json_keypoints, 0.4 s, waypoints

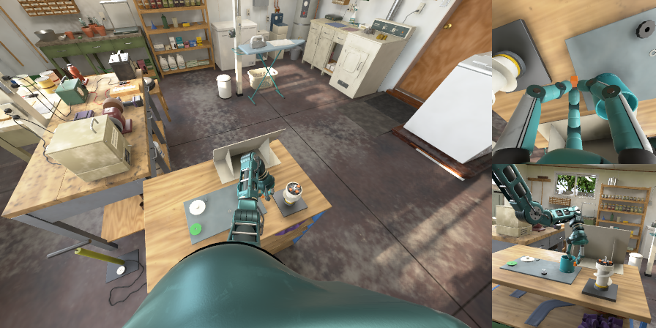R 484 -212 953, 2 -2 -100, 63 77 -1, 6, tips 0 -13 152, 13 7 152, -6 3 151. Base. Camera 103 -19 1713, 60 -16 -78, -26 -97 0
{"arm": {"points": [482.0, -209.0, 1073.0, 475.5, -222.1, 953.2, 492.1, -201.8, 953.0], "thumb": [0.0, -12.9, 152.0], "index": [12.7, 7.3, 152.3], "middle": [-5.9, 3.4, 151.4]}, "base": [0.0, 0.0, 0.000]}

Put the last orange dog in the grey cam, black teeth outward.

{"arm": {"points": [479.4, -288.1, 1140.3, 474.3, -312.5, 1022.5, 484.3, -295.4, 1020.2], "thumb": [0.0, -5.3, 148.5], "index": [1.0, 0.1, 146.0], "middle": [1.9, -1.5, 146.5]}, "base": [-0.1, 0.0, 0.000]}
